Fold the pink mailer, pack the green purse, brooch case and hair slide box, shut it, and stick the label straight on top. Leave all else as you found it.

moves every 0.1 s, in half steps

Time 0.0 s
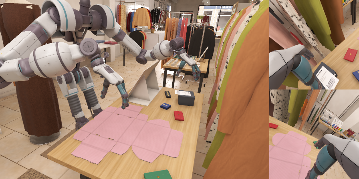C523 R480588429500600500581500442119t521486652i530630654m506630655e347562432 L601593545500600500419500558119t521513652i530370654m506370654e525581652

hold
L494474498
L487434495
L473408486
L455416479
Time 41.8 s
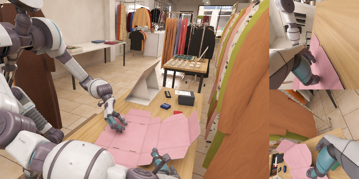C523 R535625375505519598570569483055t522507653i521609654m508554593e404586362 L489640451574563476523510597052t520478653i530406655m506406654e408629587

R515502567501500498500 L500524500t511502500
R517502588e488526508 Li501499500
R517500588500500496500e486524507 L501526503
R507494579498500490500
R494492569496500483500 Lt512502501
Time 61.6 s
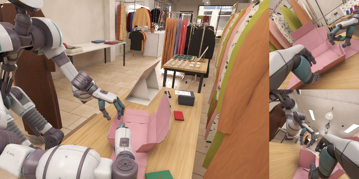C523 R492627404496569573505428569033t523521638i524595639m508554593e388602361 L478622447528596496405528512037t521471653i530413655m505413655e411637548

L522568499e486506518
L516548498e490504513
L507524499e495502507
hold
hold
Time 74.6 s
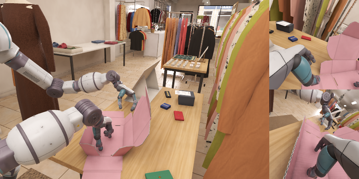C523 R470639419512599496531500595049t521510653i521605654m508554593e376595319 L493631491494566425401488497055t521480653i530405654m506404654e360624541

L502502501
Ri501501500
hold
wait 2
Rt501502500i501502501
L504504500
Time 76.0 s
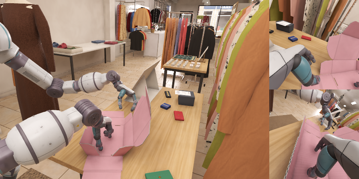C523 R470639419513599496531500595049t521510653i521605655m508554593e376595319 L494632490493566425401486497055t521480653i530405654m506404654e361623540

R501520498 L512524410
L496504418500500504500
L465486444
R498522499500500500500 L441476475
L427476488
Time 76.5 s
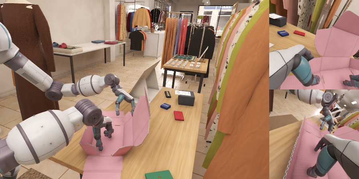C523 R470639419512599496531500595049t522511654i522606655m508554593e377595319 L491633473489566425402481498055t521480653i530404654m506404654e361626535

L425480481
Rt501501500 L436488462
L454492444i501503500
L484494430
L510494426
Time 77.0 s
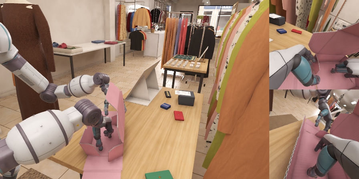C523 R470639419513599496532500595049t521511654i522605655m508554593e376595319 L475629463490566425402481497055t521480653i530404654m506404654e352631534

L529494427i501502500
L534496441
Rt501500499 L522494499i500500501
L504492562
Ri500501500 L490492605i499499500e474494552
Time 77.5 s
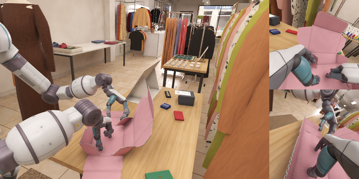C523 R470639419513599496531500595049t521511653i522606655m508554593e376595319 L479627457489566426402481498054t521480653i530406655m506405654e358630531

Rt501500500 L478494602499498497500
L452500582501496494500
Rt501501501 L421508562501492487500i500499500
R499520497 L398512550502488486500
L388514543501486483500
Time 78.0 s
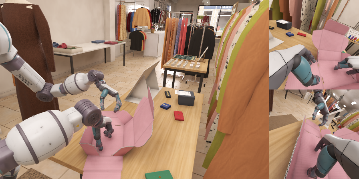C523 R470639419513599496531500595049t521511653i521606654m508554593e376595319 L465626477499567426401489492055t521480653i530405655m506404654e337634543

L386518538501488483500
L386522534502490486500
L389532520499494491500e356512506
Ri501501501 L399540502500496496500
Rt502500501 L430536470
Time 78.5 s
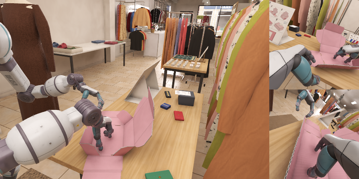C523 R470639419513599496531500595049t521511653i521606655m508554593e376595319 L437632484512567427401500484055t521480653i530405655m506404654e300638546

L468522443
Ri501501500 L508506431499502502500
Rt501501500 L536496441
Rt501510500i501493500m500500498 L560486461
Rt501519498i501483499m500499496 L573484472
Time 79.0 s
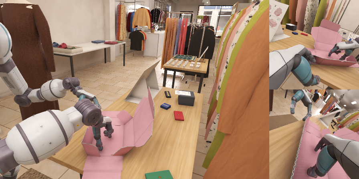C523 R470639419513599496532500595048t521511654i522606655m508554593e376595319 L437634471512567427401500484055t521480653i530405655m506404654e304642537

Rt501521498i502481499 L573488470
Rt501514499i501485499m500500496 L565494456
Rt501501500i501495500m500500496 L542498437i501498500
Rt501494501i501500500m500500496 L520498424i501497500
Rt501492501i501504501m500500496 L502500418i501497500
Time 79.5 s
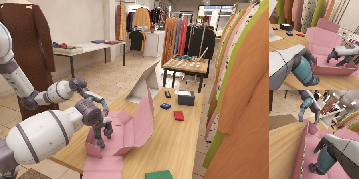C523 R470639419513599496531499595028t521526652i521595654m508554586e376595319 L451631459512567426401500484055t521480653i530405654m506404654e319644528

Rt501490501i500505501m500500496 L498500434
Rt501489501i500506501m500501497 L500498496
Rt501490501i500507500m500501500 L508496562
Rt501490501m500500503 L512496605i499501500
Ri500507500m500500504 L513496608e490478565
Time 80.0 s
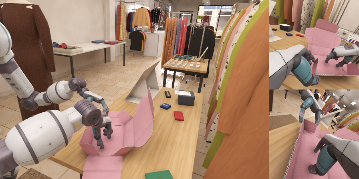C523 R470639419513599496531499595034t521522653i522598655m508555583e376595319 L451630459512567427401500484056t521480653i531403654m506404654e320643530

Rt501491500m500500504 L508498569
Rm500500503 L504500526i500501500
Rm500500503
Rt501494500i500505500m500500503
hold
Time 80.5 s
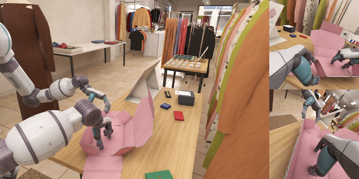C523 R470639419513599496531499595040t521517653i522600655m508554589e376595319 L452629470512567427401500484055t521480653i530404654m506404654e319642535

Li500499500
Rm500500501 Lt500511501i500486499m500493500
Lt500533498i500467494m500473497
Lt500552487i500448483m500453488
Lt499551479i500454480m500448480
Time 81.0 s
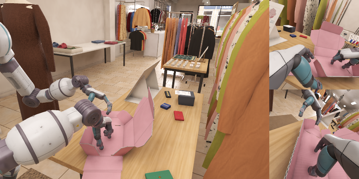C523 R470639419513599496531499595041t521516653i522600654m508554591e376595319 L452629470512567427401500484113t521509652i530373649m505379651e319642535

Lt500534480
Li500485489
Lt501505494i500493495m500491494
Lt501502497
L504502500t500500499i500499500m500499500
